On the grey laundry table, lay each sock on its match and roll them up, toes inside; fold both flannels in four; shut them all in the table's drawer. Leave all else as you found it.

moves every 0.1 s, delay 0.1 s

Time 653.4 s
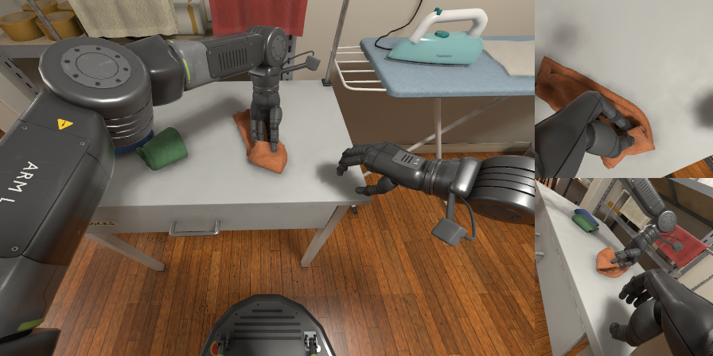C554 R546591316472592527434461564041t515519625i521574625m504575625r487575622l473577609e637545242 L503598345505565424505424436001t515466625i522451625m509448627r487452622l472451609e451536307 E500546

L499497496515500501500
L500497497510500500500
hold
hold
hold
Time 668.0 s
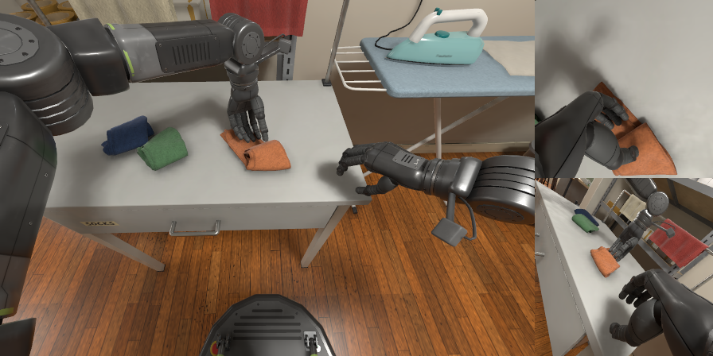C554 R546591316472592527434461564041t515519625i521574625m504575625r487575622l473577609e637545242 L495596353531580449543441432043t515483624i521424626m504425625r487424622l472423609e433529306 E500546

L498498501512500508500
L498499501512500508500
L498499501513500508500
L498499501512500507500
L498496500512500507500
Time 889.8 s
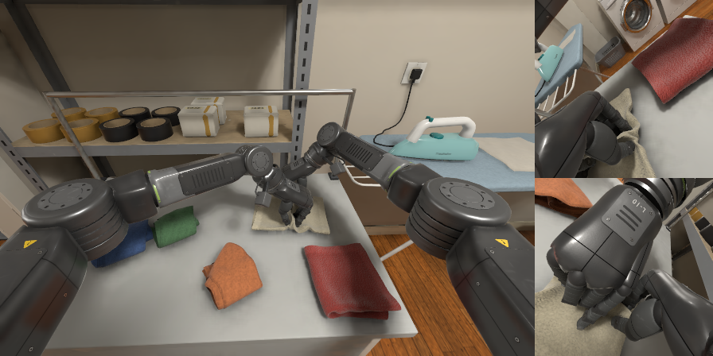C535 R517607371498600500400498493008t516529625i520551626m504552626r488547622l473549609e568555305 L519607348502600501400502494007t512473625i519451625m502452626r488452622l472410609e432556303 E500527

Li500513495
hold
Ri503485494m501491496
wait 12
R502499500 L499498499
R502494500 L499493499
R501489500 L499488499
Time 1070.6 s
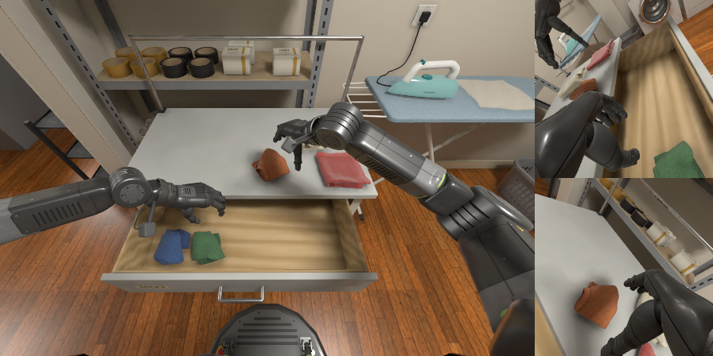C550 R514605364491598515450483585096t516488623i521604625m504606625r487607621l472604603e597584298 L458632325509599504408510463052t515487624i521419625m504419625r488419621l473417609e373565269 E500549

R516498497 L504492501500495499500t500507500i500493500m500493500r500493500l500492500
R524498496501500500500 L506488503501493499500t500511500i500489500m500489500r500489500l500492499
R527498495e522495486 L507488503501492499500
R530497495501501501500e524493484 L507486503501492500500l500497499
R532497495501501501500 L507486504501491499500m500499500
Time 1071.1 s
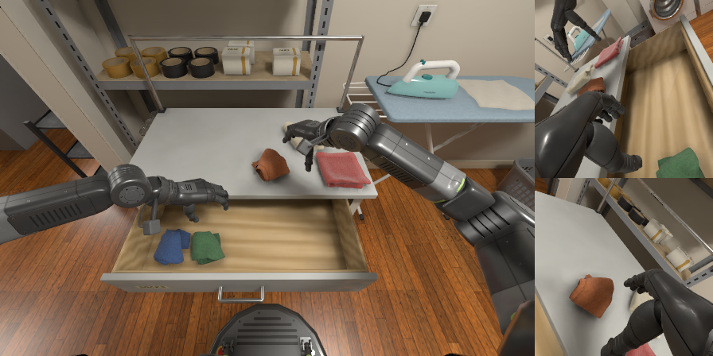C550 R523604363491598516450482584096t516488623i521604625m504606625r487607621l472604603e603583295 L460628326510599506412512454073t515497624i521409625m504409625r488408622l473412609e373565269 E500549

R534498494 L508486505501491499500
R536498494 L509486505501490499500
R537497494501500500500 L510486505501489499500
R539497494501501501500 L510485506501488499500
R540498494501501501500 L510487507501488499500
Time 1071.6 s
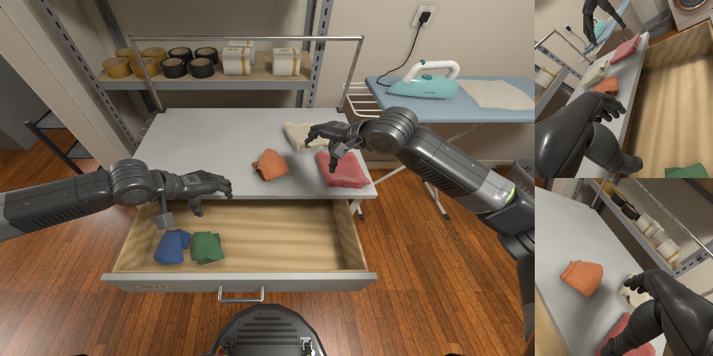C550 R539603361490598517451480585096t516488623i521604625m504606625r487607621l472604603e615579285 L464622329510599509421514440075t515498624i521408625m504408625r488408621l472407608e373565270 E500549

R540497494 L510487508501488499500e506502510
R540497494501500500500 L511489508501488498500e508503512
R540497494 L512490509501487498500
R539498494501501500500 L513493509501487499500
R539497494 L513494510501487499500
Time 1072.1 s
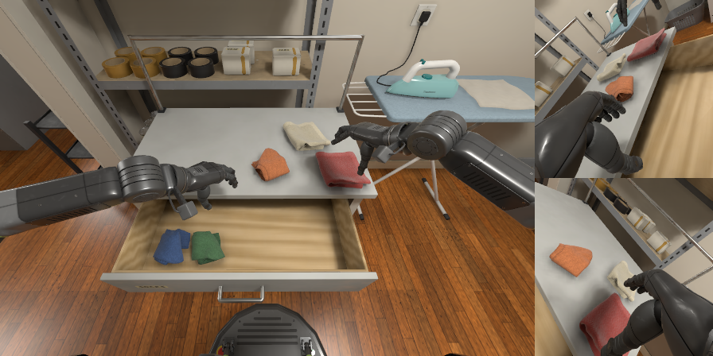C550 R559602358489598519451479585096t516488623i521604625m504606625r487607621l472604603e626574272 L469616334511599513435516426075t515498624i521408625m504408625r488408621l472407608e376566275 E500549

R538497494501501501500 L513497511501487499500
R537498494 L514498512502486499500
R534498495 L515498513502486500500
R532497495501500500500 L516498513502486500500
R530497496 L517498515502485500500
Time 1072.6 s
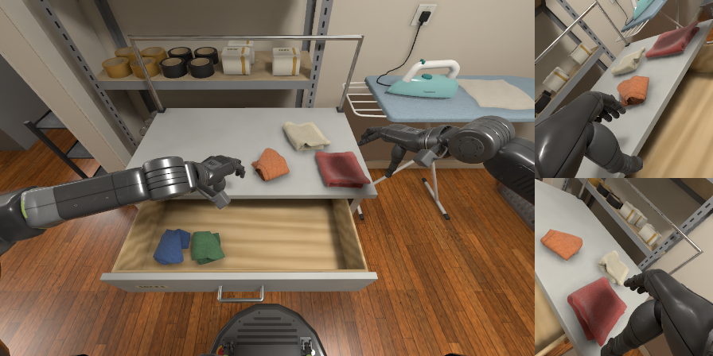C550 R576602356488597520452477585096t516488623i521604625m504606625r487607621l472604603e633567260 L476615340508598517454519413075t515498624i521408625m504408625r488408621l472407608e384572284 E500549

R528498496501501500500 L517498515502485499500
R523498496 L518498516502486499500
R519498496 L517499516501486500500
R511498497 L518499516501485500500
L518498517502485500500e534505521
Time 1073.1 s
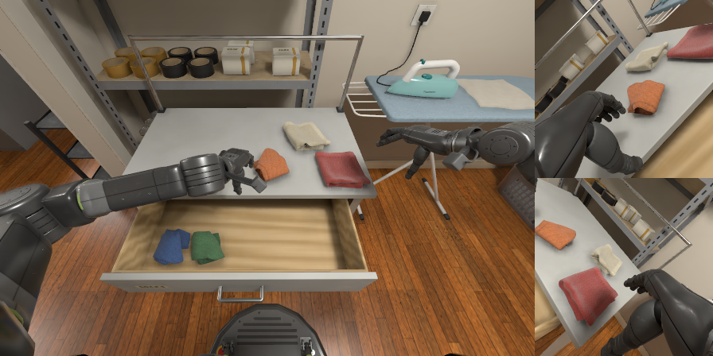C550 R588601355488597521453476585096t516488623i521604625m504606625r487607621l472604603e636561253 L484614348504598520476521405075t515498624i521408625m504408625r488408621l472407608e397579294 E500549

R500499500 L517499517502486500500
L517499517502486500500
L516499516502486499500
L516498516502486499500
L516500516501486500500
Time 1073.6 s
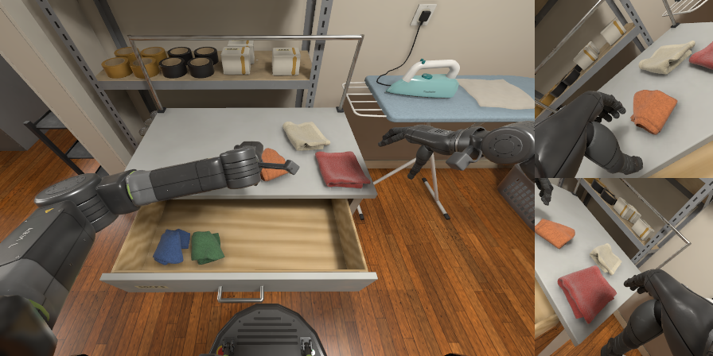C550 R589601355488597521453476585096t516488623i521604625m504606625r487607621l472604603e636561253 L492614357500597524500524403075t515498624i521408625m504408625r488408621l472407608e413581302 E500549

L517501517500486500500
L517503518500487500500
L517504518500487500500
L517506517500487500500
L515507515500487500500
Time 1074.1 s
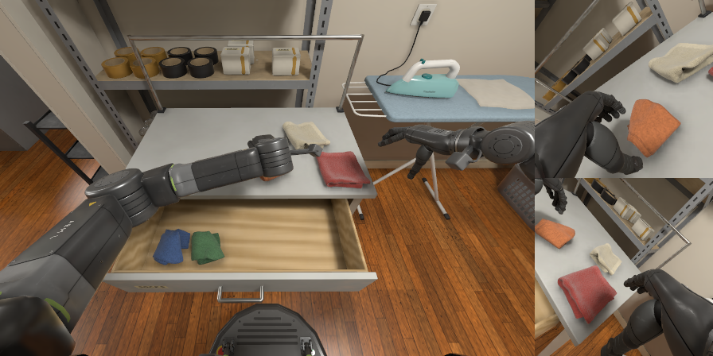C550 R589601355488597521453476585096t516488623i521604625m504606625r487607621l472604603e636561253 L500616366494597523522523405075t515498624i521408625m504408625r488408621l472407608e430583307 E500549

L513509513500488500500
L510510512501489500500
L507510509501490499500e525499500
L504510506500491500500e520499500
L501511504500494500500e513501499
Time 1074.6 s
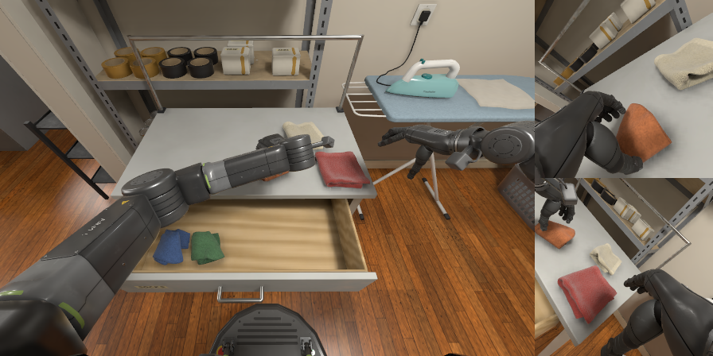C550 R588601355488597521453476585096t516488623i521604625m504606625r487607621l472604603e635561253 L506621372490597521539523411075t515498624i521408625m504408625r488408621l472407608e445584308 E500549

L500515502
L499517501
L498519501
L497519500
L498517500
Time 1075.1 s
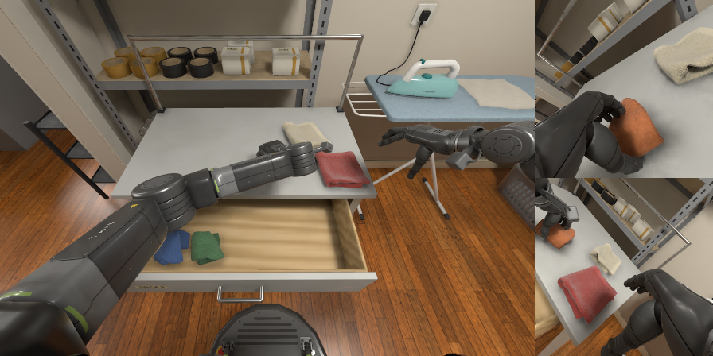C550 R588601355488597521453476585096t516488623i521604625m504606625r487607621l472604603e635561253 L506629373489597521543523413075t515498624i521408625m504408625r488408621l472407608e449586307 E500549

L498511499
hold
L499500499
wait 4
R497498499
hold
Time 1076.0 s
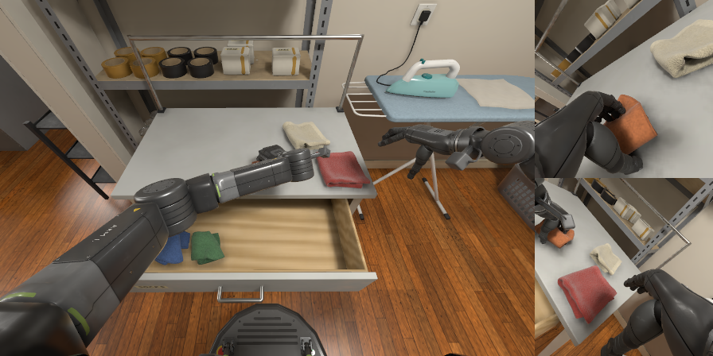C550 R588601355488597521453476585096t516488623i521604625m504606625r487607621l472604603e635561253 L505633373489597521543523413075t515498624i521408625m504408625r488408621l472407608e449588306 E500549

R497498498
hold
hold
Lm500500499
hold
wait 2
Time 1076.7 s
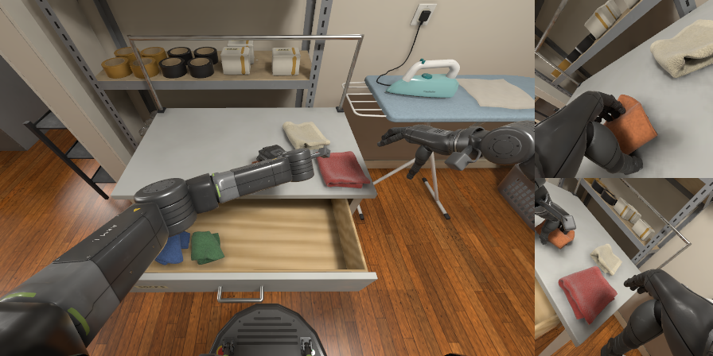C550 R588601354488597521453476585096t516488623i521604625m504606625r487607621l472604603e635561253 L505633373489597521543523413075t515498624i521408626m504408625r488408621l472407608e449588306 E500549

Lm500500501
hold
Li501501501
Li501500500
hold
hold
hold
Li499500500
hold
Lm500501500
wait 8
Lm500500499
hold
hold
Li501501500
Lm500500501
hold
hold
Li500500501
hold
L499500499499500499500
L499500500497500498500
L498500500496500498500
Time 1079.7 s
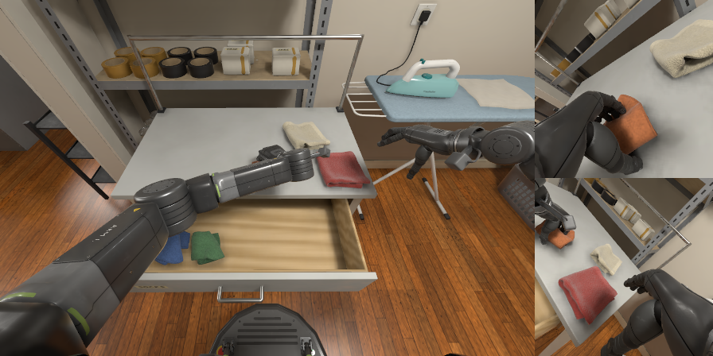C550 R588601354488597521453476585096t516488623i521604625m504606625r487607621l472604603e635561253 L506633373490597520543523412075t515498624i521409626m504408625r488408621l472407608e449588306 E500549

L498500500496500498500
Li500500499
hold
hold
Li499500500
hold
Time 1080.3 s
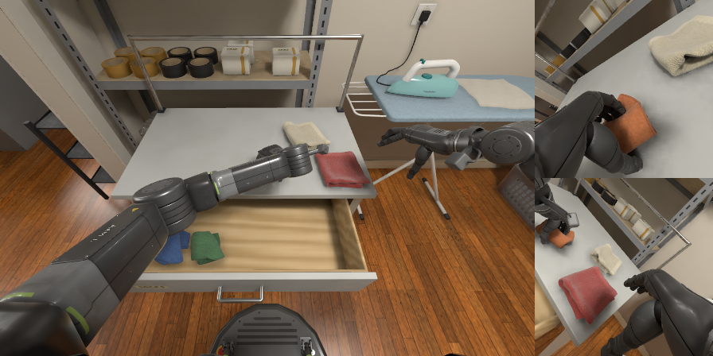C550 R588601354488597521453476585096t516488623i521604625m504606625r487607621l472604603e635561253 L505634373492598516543518412075t515498624i521408625m504408625r488408621l472407608e449588306 E500549

hold
Li500501500
L499500499m500501499
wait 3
Lm499501501
hold
Lt500497500i501504501m500504501r500503500l500503501
L498499499t500495500i500506500m500505500r500505500l500505501
L498499500501500500500m500505500r500505500l500503501
L498499501t500495500i500505500m500505500r500505500l500506500
L498499502501500501500t500496500i500506500m500505500r500505500l500506500
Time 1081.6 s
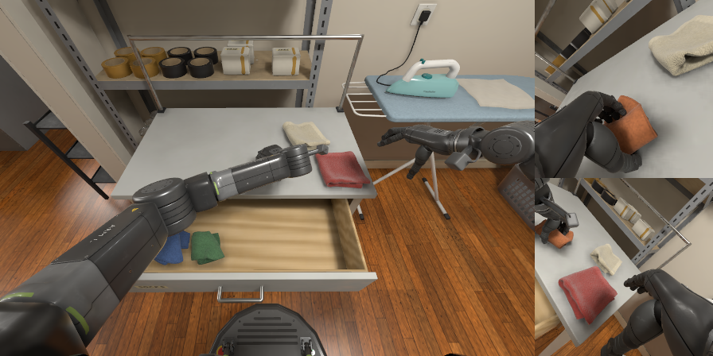C550 R588601354488597521453476585096t516488623i521604625m504606625r487607621l472604603e635561253 L505634373492598516543518412066t515494624i521413625m504413625r488412621l472411609e449588306 E500549

L498499502502500501500t500496500m500505500r500505500l500505500
L498499502t500496500i500505500m500505500r500505500l500505500
L498500501502500501500t500496500i500505500m500505500r500505500l500506500
L497499502502500501500t500496500i500505500m500505500r500505500l500505500
L498499502503500501500t500496500i500505500m500505500r500505500l500505500
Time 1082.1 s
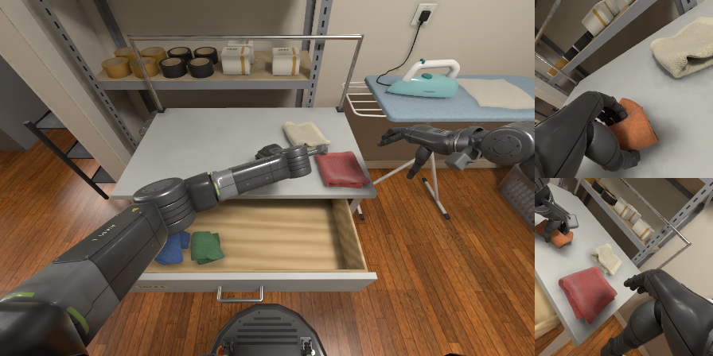C550 R588601354488597521453476585096t516488623i521604625m504606625r487607621l472604603e635561253 L504634375490598519543521412053t515488624i521420625m504420625r488420621l472421609e449588306 E500549

L498500502503500501500t500496500i500505500m500505500r500505500l500505500
L498500502503500501500t500496500i500505500m500505500r500505500l500505500
L498500502503500501500t500495500i500505500m500505500r500505500l500505500
L497499502504500501500t500495500i500505500m500505500r500505500l500505500
L497500501504500502500t500495500i500505500m500505500r500505500l500505500
